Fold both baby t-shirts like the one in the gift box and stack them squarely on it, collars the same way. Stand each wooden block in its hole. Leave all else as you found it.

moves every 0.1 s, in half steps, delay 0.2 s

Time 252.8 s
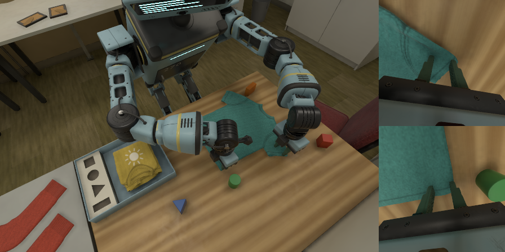C556 R520675322500600500547500412033e443618332 L580675333501600500546499411033e580619410

R498508504 L498508506
R497508503500500500495 L498508506502500501496
R496508505 L498508506
R498508506501500503496 L498508506502500501496
R498508506 L498508506
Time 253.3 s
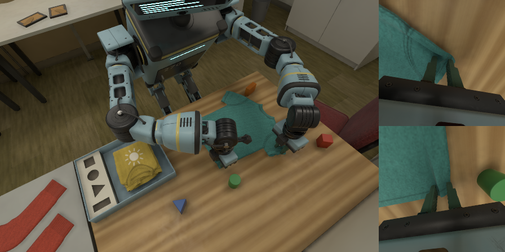C556 R520675323501600500547499412020e443618332 L579675334500600500547500412021e581619411

R498508506500500500496 L498508504502500501495
R496508505 L498508506
R496508505500500500497 L498508506500500500496
R498508506 L498508506
R498508506502500501497 L498508506502500501497
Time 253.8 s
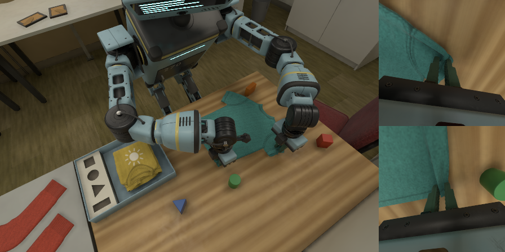C556 R519675324501600500547499412010e442618332 L579675335500600500547500412008e582619412

R496508505 L498508506
R496508505 L498508506
L498508506
R496508505 L498508506
hold
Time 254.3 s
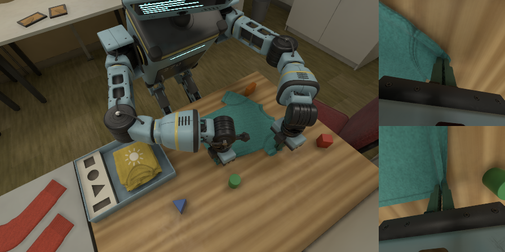C556 R518675325501600500547500412005e441618332 L578675336500600500547500412003e584619413

hold
hold
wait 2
R499506502499500502500 L498498506500500500500
R499502502497500501500 L497488507498500499500
R499498502496500498500 L497476507497500497500
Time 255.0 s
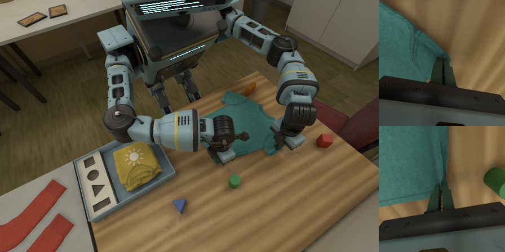C556 R518675325501600500547500412005e441618332 L578675337500600500547500412003e584619413

R497494501494500498500 L493468510495500496500
R499492502493500497500 L493468512493500497500
R500490500493500497500 L494470515493500497500
R500492500493500497500 L491472516493500497500
R499492502493500497500 L491474516493500497500
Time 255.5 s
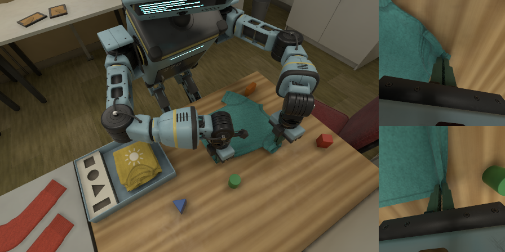C556 R518674326503600494547494412004e439616331 L576667340504600494547493412003e590615419

R499492502493500497500 L490476518493500497500
R499492502493500495500 L489478521493500497500
R498494504492500494500 L486480527493500497500
R498494506491500496500 L485482531493500495500e522484529
R498494506491500496500 L482482532492500494500
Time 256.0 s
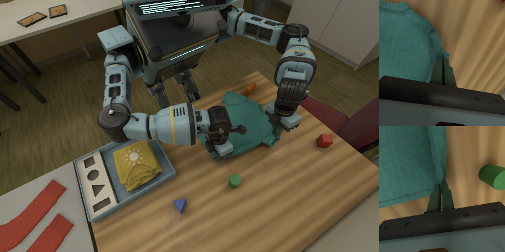C556 R518672326507599487546485413004e437615331 L573661346507599487546485413003e596613425

R498494506490500493500 L482484532491500496500
R498496506490500493500 L482490532491500496500
R498498506491500496500 L482494532491500496500
R498500504491500496500 L484498532491500496500
R497500503491498496500 L484502532492500494500
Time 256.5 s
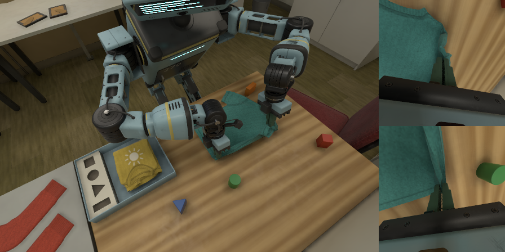C556 R517670328511597479545476414004e434615331 L569657354512597479545476414003e601610431

R496500505490500493500 L483508530492500494500
R498500506490500493500 L482510532491500496500
R498502506489500495500e494494499 L484512532491500496500
R498502504489500495500 L485514531490500493500
R498500504492500494500 L486514527490500493500
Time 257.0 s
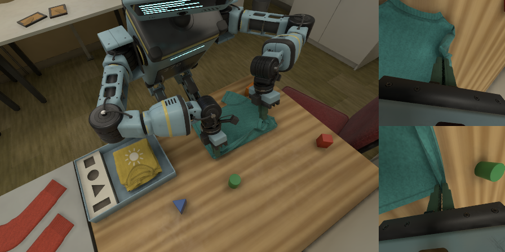C556 R516671329516593468544465418004e432614330 L564659363516594469544465417003e605611438

R498500506492500494500 L487514525491500496500e505500513
R498502506489500495500 L488516523491500496500
R498504504489500495500 L489518521492500494500
R497504503491500496500 L490522519492500494500
R497504503491500496500 L490524518491502496500
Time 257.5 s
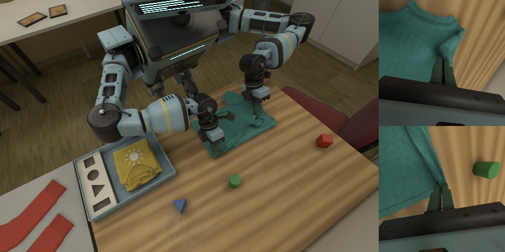C556 R516671330521590461542456421004e430614330 L561663369521590461542456421003e607612442

R498504504491500496500 L491526516491502496500
R498506504493500495500 L492524514493500495500
R498506504493500495500 L493524512493500495500
R499504502494500498500 L494520508494500498500
R499502502496500498500
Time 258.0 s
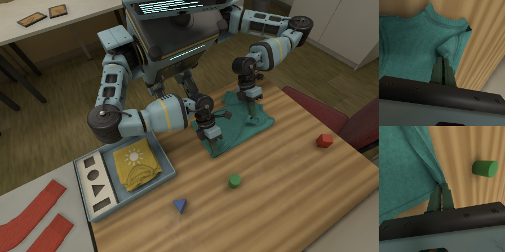C556 R515672331524585454540448425004e430615330 L558669374525585454540448424003e608617443

L499504502
R500500500
hold
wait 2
L500500500498500499500
hold
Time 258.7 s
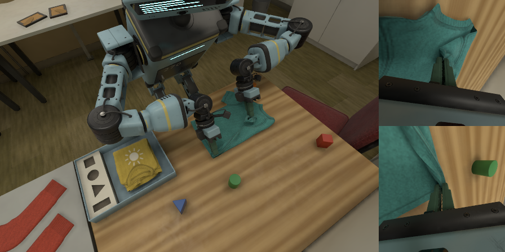C556 R515672331525584452540446426004e429616330 L558671375525584453539446425003e608619443

hold
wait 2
R500498500504500502504 L502500501506500502506
R500498500508500506510 L502498501509500504512
R500498500512500507500 L499498502512498507500
R499498502516500509504 L497500501514498508503
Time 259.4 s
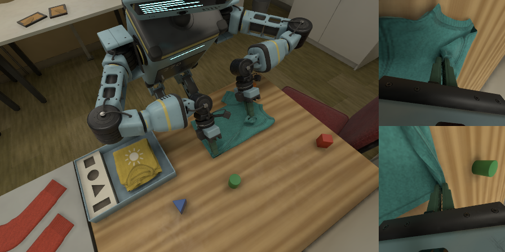C556 R515672331525585453540447425005e429616330 L558671375525585453539447425007e608619444

R498498504518500508500 L497500503516500509500
R498498504518500508500 L498500504518500510500
R498500506521500511500 L497500507519500510500
R496502509523500512500 L493502510521500511500
R495504513525500513500e511494500 L492504514525500513500e497492492
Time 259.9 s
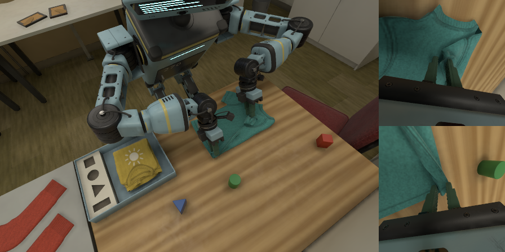C556 R515672332518592466543461419018e430615330 L557671375518592466544461419018e607617442

R493504517527500514500 L488504517527500514500
R492502518523500512500 L488504517523500512500
R491504522519500510500 L488504519519500510500
R491502522514500508500 L487502521516500509500
R489500521508500506500 L487500521510500507500
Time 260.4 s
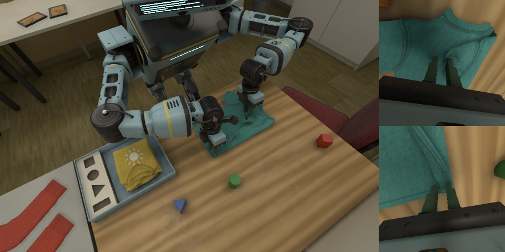C556 R513672336507599488547486413018e433614330 L555672379507599487547485413018e606616440

R489500521507500505500 L487500521509500504500
R488502523507500503500 L487502521507500503500
R489502526506500502500 L484502522506500502500
R487500525504500502500 L486500522506500502500
R488500523504500502500 L486500522507500505500
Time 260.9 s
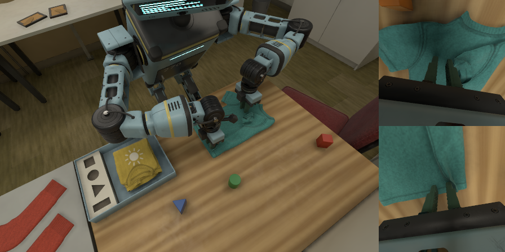C556 R510673342501600497547497412018e433615330 L551672385502600498547497412018e606617440

R488498523504500502504 L487498521507500505505
R490488524 L489488521507500503500
R490478524500500500505 L491478522509500504507
R489468521 L494468519508500506500e504480506
R491466516e496476500 L497466516507500505500
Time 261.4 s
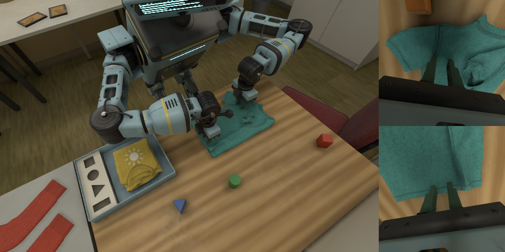C556 R507671349500600500547500412027e431615330 L547670391498600504547505412028e606617440

R496478509 L500478511
L500494504502500501500
L500500500
hold
R499500502 L501498494501500498489
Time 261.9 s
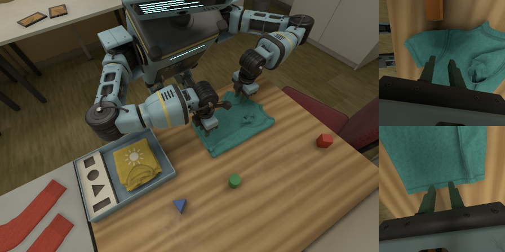C556 R505666352500600500547500412027e431612330 L547665395495600508547510412028e607614441

R498500506 L511496470495500496500
R495500507 L522494444492500494487
R494500508 L528494429489500495500
R495500511500500500503 L528496423487500495500
R495500513 L528500429490500493500
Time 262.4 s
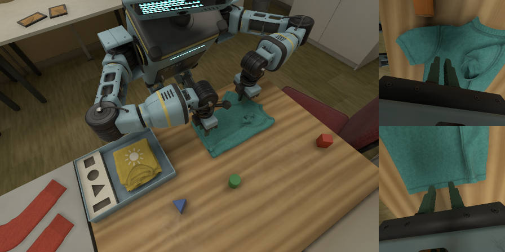C556 R504666353500600500547500412027e430612330 L550664386498600505547505412007e605613438

R495502513 L527504436493500495493e486494477
R493502512 L526508439494500498500
R492500514 L523510445494500498500
R494500515 L518514458495500496500
R494502515 L514516473
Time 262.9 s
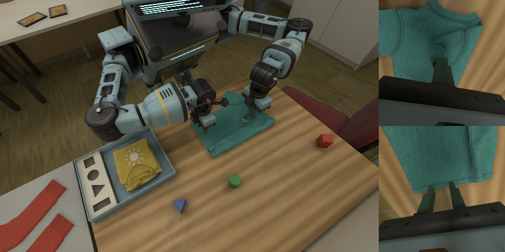C556 R503666356500600500547500412030e430612330 L557664369501600498547498412000e602613432

R494502515 L506520485
R492502514 L502522494
R492502514 L498520499
R494502515500500500503 L497518501
R494502515 L492512508
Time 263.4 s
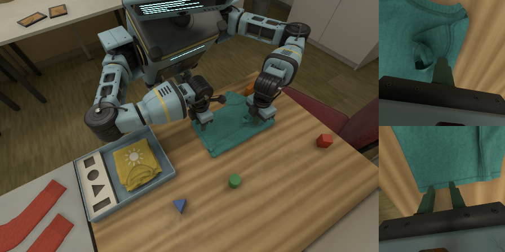C556 R501666360500600500547500412030e429612330 L560670362503600496547495412000e600616429

R495502513 L489504515501500503500
R495502513 L482500523505500504500
R495504511500502500500 L476500531506500502500
R493504510e498494499 L472500536504500502500e502494505
R493504510 L472500536504500502500
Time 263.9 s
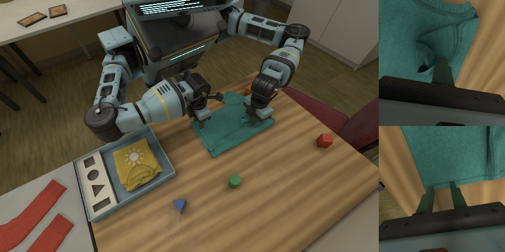C556 R499667364500600500547500412033e430613330 L557672365502600498547497412000e600617430

R496502509 L474500535
R497504507 L476502531
R498502506 L477502529
R498504506 L476502531
R498504504 L477502534
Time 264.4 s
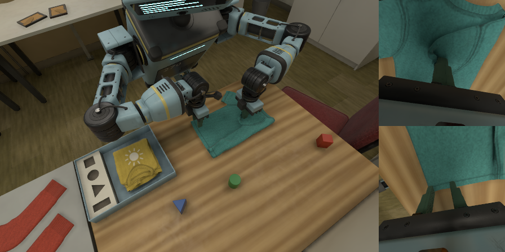C556 R498668366500600500546500411033e430612330 L549672375501600500547499412000e601617432

R498504504 L478500536501500503510
R499504502 L479490543501500503509
R499506502 L483478549500500500513e509482515
R499506502 L487472555
R498506504 L490474559502500501515
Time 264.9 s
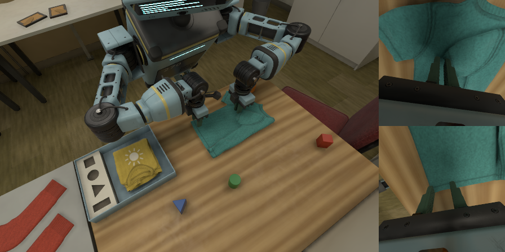C556 R497669367500600500546500411033e430613330 L544672385500600500547500412008e603618434

R499508502 L490486559502500501500
R499508502 L487498555500500500505
R499508502 L485506555
R499508502 L486508553
R499508502 L490510544
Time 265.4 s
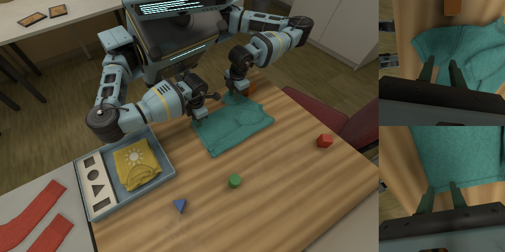C556 R497671368500600500546500411033e430614330 L541667400501600500547499412032e606615440

R499508502 L491512531
R500508500 L495514517
R500506500 L499516508502500501503
R500506500 L500518504e501504503
R500506500 L499518502
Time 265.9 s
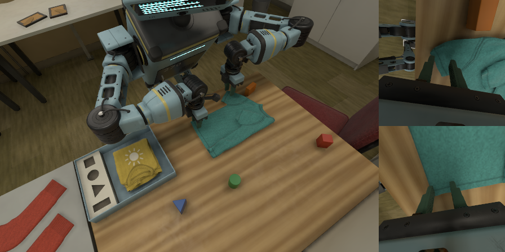C556 R497673368500600500546500411033e430615330 L538670410500600500547499412032e608617443

L499510502
hold
hold
hold
hold
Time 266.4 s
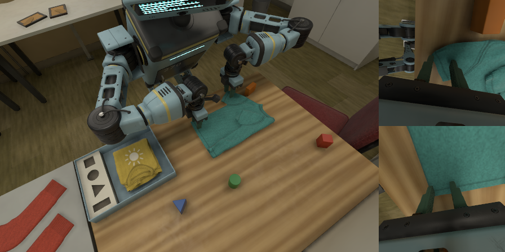C556 R497674368500600500546500411033e430616330 L538673411500600500547500412035e608618443

hold
L503496497500502500500
L507492494498502499500
L508494492
L507500494
L506504496
L503506497
hold
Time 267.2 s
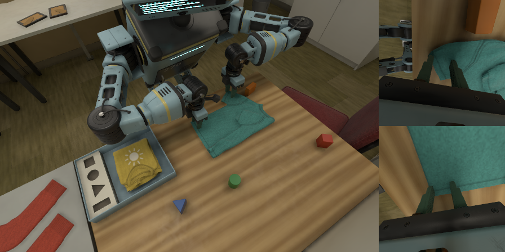C556 R497674368500600500546500411033e430616330 L539672410500600500546499411035e608617444

hold
L500500500
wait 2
R500502500 L500502500
R500504500 L500504500
R500506500 L500506500
R500506500 L500506500
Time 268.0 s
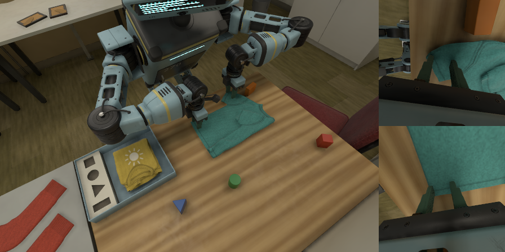C556 R497674368500600500546500411033e430616330 L540673409501600500546499411035e608618444

R500506500 L500504500
R500506500 L500504500
R500506500 L500504500
R500506500 L500506500
L500506500500500500497
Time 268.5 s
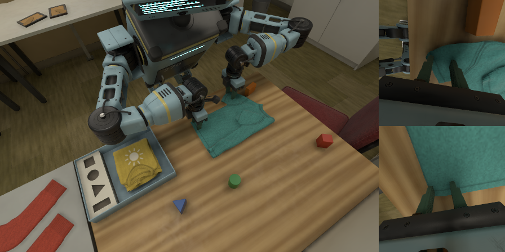C556 R497676368500600500546500411033e430617330 L540674409501600500546499411035e608619444

R500506500500500500496 L502506501500500500495
R501506498 L503504499
R502506496500500500493 L503504497500500500495
R502506494 L504506495
R502506494500500500496 L502504494500500500496
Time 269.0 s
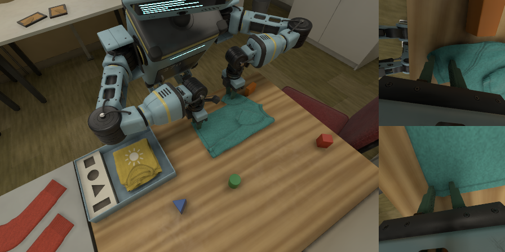C556 R497676368500600500546500411025e430617330 L540675409500600499546499411025e608619445

R502504494 L503504493
R502504494500500500495 L505506493500500500496
R503506493 L504504495
R503506493500500500496 L504504495500500500495
hold
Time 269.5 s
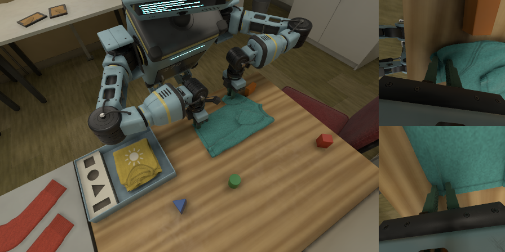C556 R498676367500600500547500412016e430617330 L540675408500600500546500411017e608619445

R502506494500500500497 L504506495501500498497
R503506493 L505506493
R503504493500500500497 L505504493500500500497
R503506493
R502506494 L502504494500500500495
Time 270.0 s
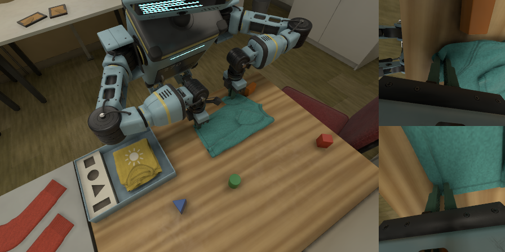C556 R498676366500600500547500412005e430617330 L541675407500600500546500411005e608619444

R502506494 L502506494
R503506493 L504506495
hold
L502504496
hold
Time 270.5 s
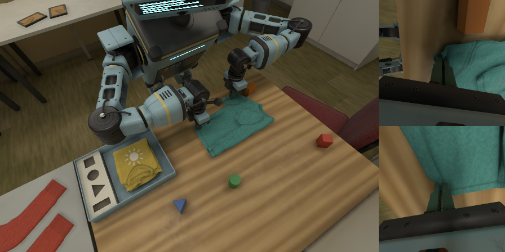C556 R499676365500600500547500412005e430617330 L541675406500600500546500411003e608619445

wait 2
R501502498502500501500 L503496499502500501500
R501498498504500502500 L503488497504498502500
R501496498503500503495 L504480495504498502500
R500492500505500504500 L503474493506498502500
R500490500507500503500 L504472491507498505500
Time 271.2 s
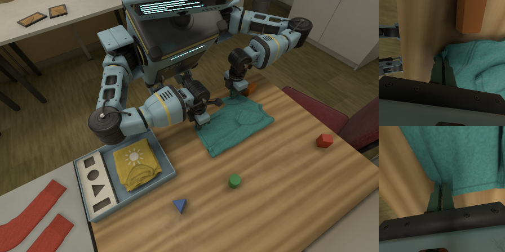C556 R499675365499600501547502412005e430617330 L542674406499600501547501412003e608619445

R501490498507500503500 L507472490507498505500
R501492498507500505500 L507474490507500503500
R502492501507500505500 L507476488507500503500
R500492500507500503500 L508480486508500506500
R501494498507500503500 L509482484508500506500
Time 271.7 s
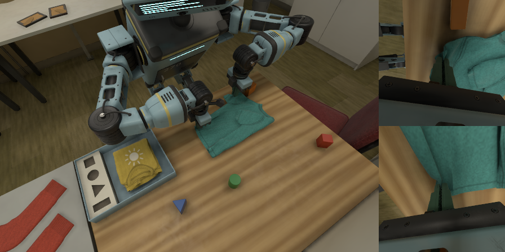C556 R499673365495600507547508412003e430617330 L543667403496600507548508413003e608616444

R502494496508500506500 L510482481509500504500
R502494496508498506500 L514482478509500504500
R502494496509498504500 L515484474508500506500
R502496496511498505500 L515486474508500506500
R502496494510498507500 L515490474508500506500
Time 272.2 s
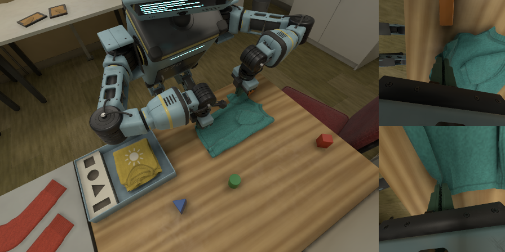C556 R499671364491599514546517413003e431617330 L546661398491598515547517414003e607614442

R503498497510500507500 L515494474509500504500e493494486
R503500497508500506500 L515498476509500504500e493496486
R502502496508500506500 L514502478508498506500e494502489
R502502496510500507500 L514506478510498507500
R502500496511500505500 L514506478511498505500
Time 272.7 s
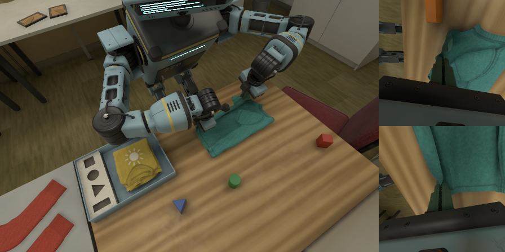C556 R500670363486596523546527415003e433618330 L550659391487596523546527415003e605613439

R502500496511500505500 L511508479511500505500
R502500496510500507500 L511510479509500504500
R501502498510500507500 L510510481509498504500
R501502498508500506500 L510510482508498506500
R502502496508500506500 L509512484508500506500e488502482
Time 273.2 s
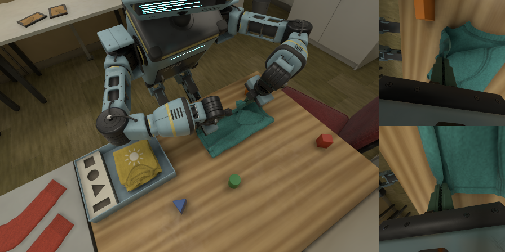C556 R501670362481593533544538419003e435620331 L554660385481593533545538419003e603615434

R503502497510500507500 L509514484508500506500e489496485
R502504496511500505500 L509516484508500506500e489498485
R502504496509498504500 L508520486508500506500e489502485
R502504494507498503500 L507520488509500504500e487506484
R502504496509498504500 L507520490507500503500e487510484
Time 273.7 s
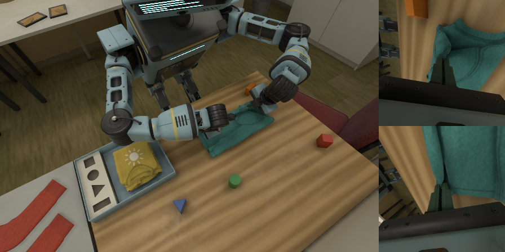C556 R501671361476588541542548423003e437622331 L556664381476588540544547423003e600616430

R502504496507500505500 L506518492507500503500
R501504498505500504500 L504516495506500502500
L501510498
R500502500
hold
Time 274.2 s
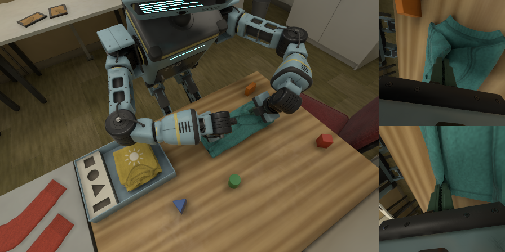C556 R502672360472584546541554426003e440624332 L558669378473584546542554427003e597619426

hold
R501498498497498497510 L501498498496500498510
R503498499492498494511 L501498498493500497513
R503498499488500493500 L501496498489500495500
R501498498487500490504 L501496498486498492504
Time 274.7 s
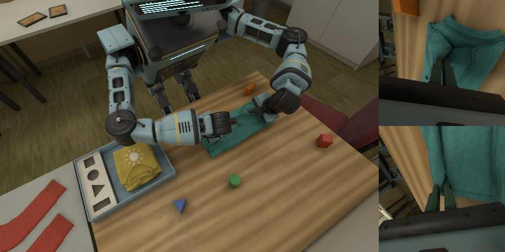C556 R502672360474586544543551425014e439623332 L558669378474586544542551425016e597618426

R501498498485500489500 L501496498484498491500
R503500497482500490500e486484496 L498494499482500490500
R505500493479500489500 L493492501481500490500
R506500492478500486500 L488488503479500487496
R509502489476500485500 L480486507479500487500
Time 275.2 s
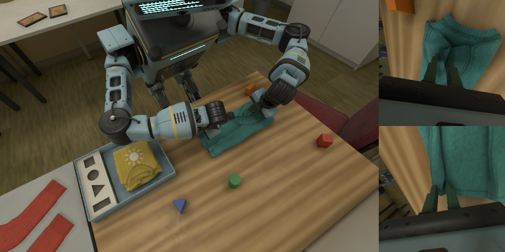C556 R503672359482594530547534419018e436620331 L557668378481594530547535419020e601616431

R511504485474500485500 L475484509478500486496e509476515
R512504483478500486500 L472486510479500489500e506476511
R512502481483500488500 L473492512481500490496
R513502479486500492500 L474500515482500490500
R515502480489500495500 L474508515484500491495
